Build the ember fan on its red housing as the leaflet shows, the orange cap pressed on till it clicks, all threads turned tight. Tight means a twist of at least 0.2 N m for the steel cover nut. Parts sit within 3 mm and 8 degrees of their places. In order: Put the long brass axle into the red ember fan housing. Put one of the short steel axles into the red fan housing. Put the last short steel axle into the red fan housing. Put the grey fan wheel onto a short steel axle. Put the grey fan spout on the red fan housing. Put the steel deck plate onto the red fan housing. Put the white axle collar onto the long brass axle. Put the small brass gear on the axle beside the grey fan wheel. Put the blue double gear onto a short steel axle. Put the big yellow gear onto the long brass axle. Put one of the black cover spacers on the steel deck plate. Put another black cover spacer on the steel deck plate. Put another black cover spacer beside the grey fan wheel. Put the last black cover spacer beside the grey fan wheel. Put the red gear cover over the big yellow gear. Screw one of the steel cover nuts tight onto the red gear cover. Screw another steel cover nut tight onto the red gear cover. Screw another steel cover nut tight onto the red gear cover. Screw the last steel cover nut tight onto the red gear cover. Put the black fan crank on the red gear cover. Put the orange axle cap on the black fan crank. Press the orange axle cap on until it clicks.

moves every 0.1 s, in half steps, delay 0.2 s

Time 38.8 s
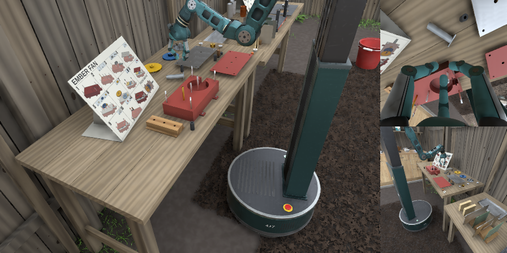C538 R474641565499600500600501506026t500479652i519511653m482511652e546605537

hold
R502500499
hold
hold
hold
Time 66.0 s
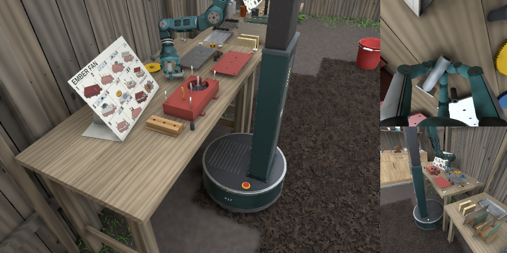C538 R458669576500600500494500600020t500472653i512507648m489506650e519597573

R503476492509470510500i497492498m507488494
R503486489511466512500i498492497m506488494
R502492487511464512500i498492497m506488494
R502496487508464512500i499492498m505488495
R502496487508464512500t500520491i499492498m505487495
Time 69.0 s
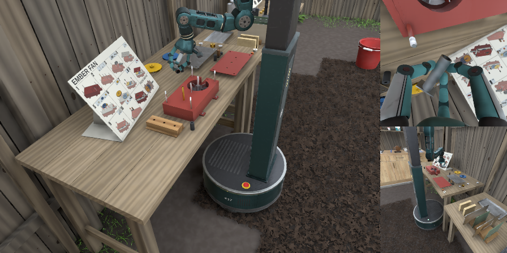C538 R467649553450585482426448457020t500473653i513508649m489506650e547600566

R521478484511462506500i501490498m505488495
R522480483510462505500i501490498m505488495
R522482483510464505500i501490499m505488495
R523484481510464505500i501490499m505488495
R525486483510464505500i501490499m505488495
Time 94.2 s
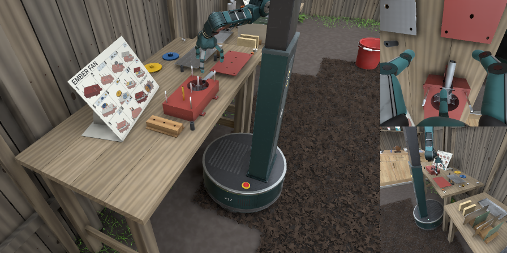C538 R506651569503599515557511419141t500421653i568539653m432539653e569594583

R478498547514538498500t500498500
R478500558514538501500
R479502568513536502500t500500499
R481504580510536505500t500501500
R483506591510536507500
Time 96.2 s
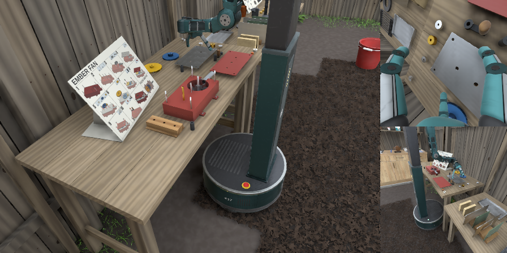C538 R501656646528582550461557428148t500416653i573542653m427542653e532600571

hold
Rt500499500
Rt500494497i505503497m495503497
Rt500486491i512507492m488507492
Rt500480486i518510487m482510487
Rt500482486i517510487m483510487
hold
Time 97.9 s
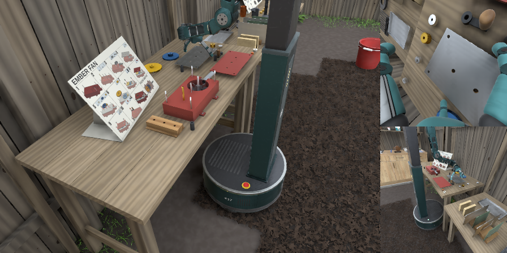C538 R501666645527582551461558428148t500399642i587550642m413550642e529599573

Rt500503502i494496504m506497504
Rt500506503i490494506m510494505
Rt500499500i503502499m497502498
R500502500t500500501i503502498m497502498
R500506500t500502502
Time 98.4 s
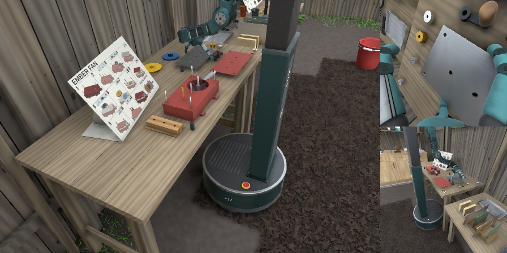C538 R501668645527582550461557428148t500404645i583548645m417548645e527599574

R500508500500500500500t500505503
R500510500t500501500i499499501m501500500
R500512500t500502501i494496504m505497503
R500514500t500506503i489493507m510494506
Rt500509504i485491508m514492507
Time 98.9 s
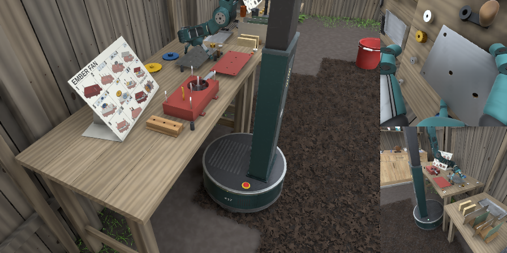C538 R501669645527582550461557428148t500406646i586549643m415549643e527598574

hold
Rt500505502i485492507m514492507
R503514500
hold
hold
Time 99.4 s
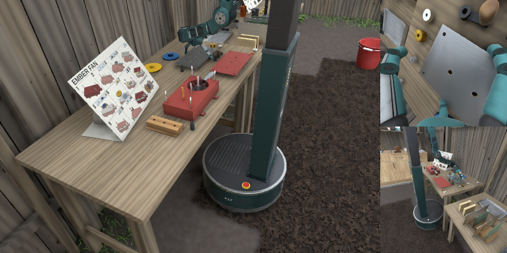C538 R501669645526583549461556427148t500416650i583548645m418547645e527599574

hold
Rt500501500i488493506m511494506
Rt500514506i483490509m516491509
Rt500546512i467481516m532482515
Rt500577505i445468518m554469517
Rt500593484i439465517m560465516
Rt500571475i434462515m565463513
Rt500540479i435462515m562464514
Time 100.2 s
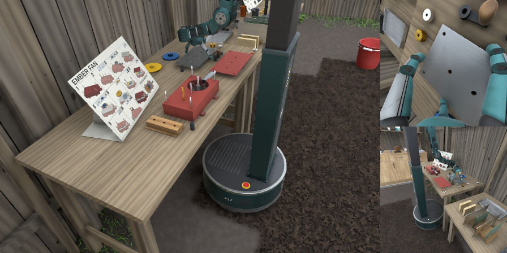C538 R500668645526583549461556427127t500477662i584549648m418547649e528599574

Ri437464515m561465514
Rt500501499i439465515m560466512
Rt500486509i440465509m559466507
Rt500476513i435462490m565463487
Rt500477511i433461468m565463466
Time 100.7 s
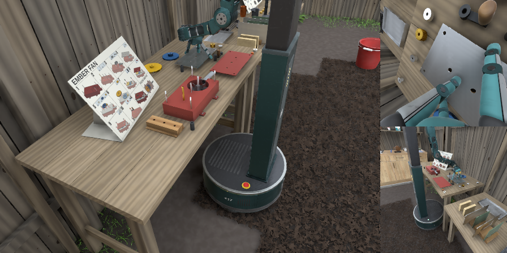C538 R500667645525584549461555426132t500531639i585549648m419547650e528599574

Rt500480508i438464471m560465469
Rt500485507i438464473
Rt500487506i436463466m561465466
Rt500494501i435463461m562464461
Rt500499500i434462460m563463460
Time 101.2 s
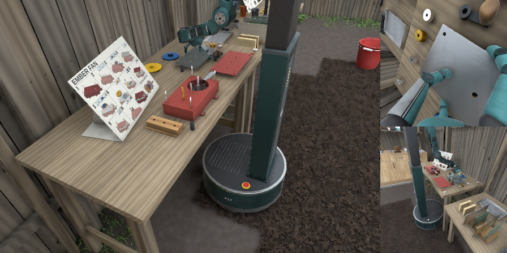C538 R501669645527582550461557427108t500504652i580546643m422545643e527599574

R503508500t500498502i433461460m565463460
R503506500i432461459m566462459
R504504502500502500500t500501499i431460458m567461458
R504502502496500501500i430459457m568461458
R506502503493500504500i429459457m569460457
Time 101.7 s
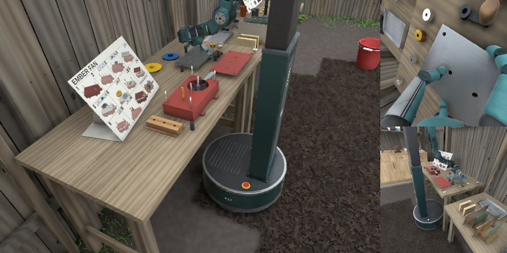C538 R501669645527583549461556427106t500501653i580546643m422545643e527599574

R504502504490502504500t500498501i428458456m570460456
R504500504490500504500i427458455m571459455
R503498503491500505500i426457454m572458454
R503496503491500505500
R500492503490500504500
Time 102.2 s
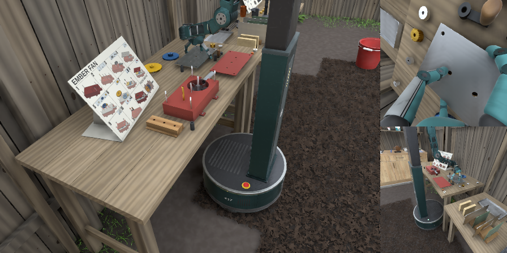C538 R501670646523587543459549423107t500502651i580546643m422545643e530599574

R500488503
R501484501493502504500t500497502
R500480500493502504500
R499476499t500496503
R499476499
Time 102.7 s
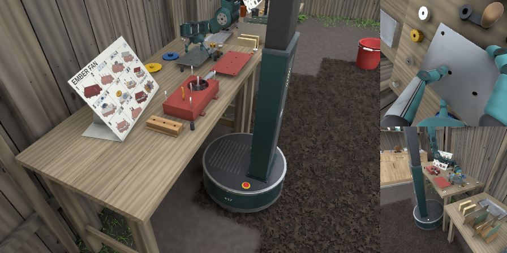C538 R502668646522589540458546422106t500502651i580546643m422545644e531599573

R499478499t500497502
R499482499t500499501
R499484499
Rt500500501
R499490499t500501500
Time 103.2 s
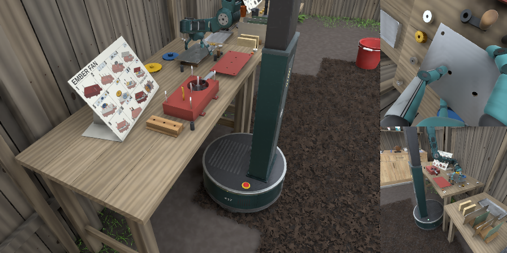C538 R501664646522589540458545422105t500500653i580546643m422545644e532599573

hold
hold
hold
R500484497
R499470496
R491450490
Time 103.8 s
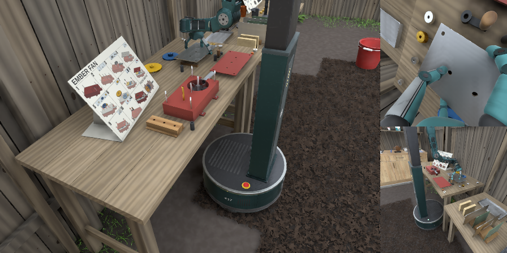C538 R501663647522589540458545422106t500501653i580546643m422545644e532600572

R481436479
R465426459
R452424441
R443422435
R445422437494498503500
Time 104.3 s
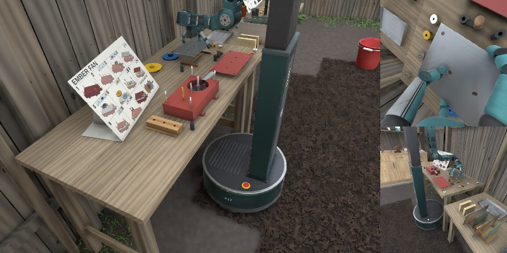C538 R496650641522589540458546422106t500501653i580546643m422545644e532600570

R451428444
R462440453
R475456466
R484470479
R493484490
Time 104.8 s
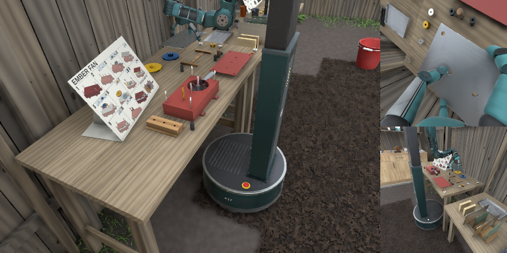C538 R484633626522589540459545421106t500501653i580546643m422545644e526599570

hold
hold
hold
B499500496
R500492497 B498500489
R500492497 B496500481
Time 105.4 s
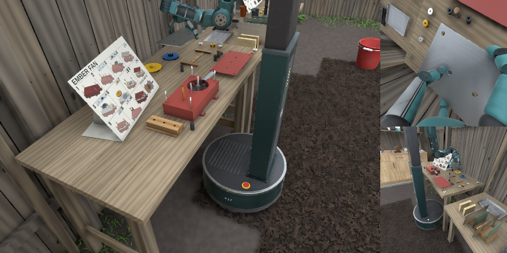C538 R482631625522589540459545421106t500501653i580546643m422545644e525599570

B495500473
B493500466
R503492500 B492500459
B490500452
B489501445
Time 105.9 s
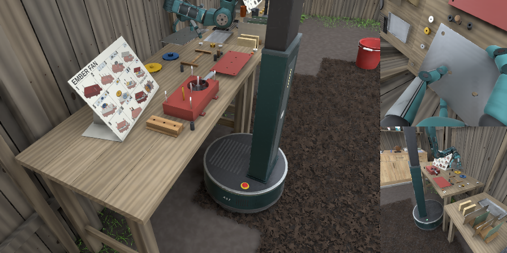C538 R491631630525589538452545425106t500501653i580546643m422545644e529599572

B488501440
B487501435
Rt500501499 B486501430
R502492497 B485501426
B484501422
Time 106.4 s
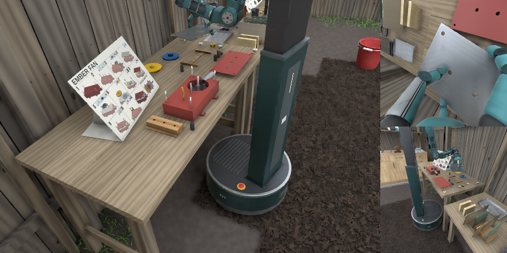C538 R514631640533589531437545437106t500501653i580546643m422545644e539599575

Rt500501500 B484501419
B483501417
Rt500502499 B483502415
R499494498t500502499 B483502414
Rt500503499 B483502414
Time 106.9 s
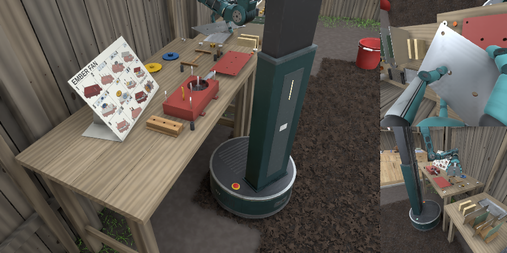C538 R548631645540589520421545459106t500501653i580546643m422545644e553599575

Rt500502499 B483502416
Rt500503499 B483502417
Rt500503498 B484502419
B484502422
B485501426
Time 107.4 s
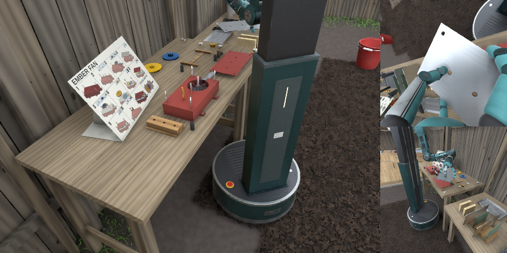C538 R584631639545589507412545486106t500501653i580546643m422545644e567599571

Rt500502499 B486501430
Rt500503499 B487501433
Rt500502499 B487501438
Rt500504498 B489501444
Rt500503499 B490501451
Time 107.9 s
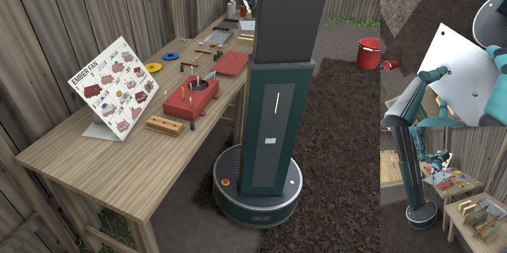C538 R611631625545589495411545509106t500501653i580546643m422545644e577599564

Rt500505497 B492501456
Rt500503499 B493501464
R496492500 B494501471
Rt500503498 B496501479
R496492500 B498501486
